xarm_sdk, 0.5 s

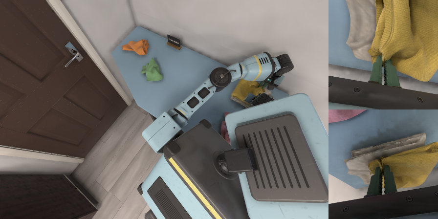R 572 95 892, 47 18 -87, -23 97 7, 6. L 690 126 892, 4 2 -100, -24 97 1, 7. Base. Camera 2 72 1746, 17 36 -92, 76 -64 -10
right.set_servo_cartesian([571.5, 94.7, 892.3, 175.1, 29.7, -168.9])
right.set_gripper_position(48)
left.set_servo_cartesian([690.1, 125.8, 892.0, 179.2, 2.5, -166.0])
left.set_gripper_position(52)
base.move(0.0, 0.0, 0.0)

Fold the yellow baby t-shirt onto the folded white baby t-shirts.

right.set_servo_cartesian([574.6, 82.3, 882.6, 179.1, 29.1, -166.8])
right.set_gripper_position(39)
left.set_servo_cartesian([693.4, 112.5, 882.0, 180.1, 2.5, -166.0])
left.set_gripper_position(35)
base.move(0.2, 0.0, 0.0)
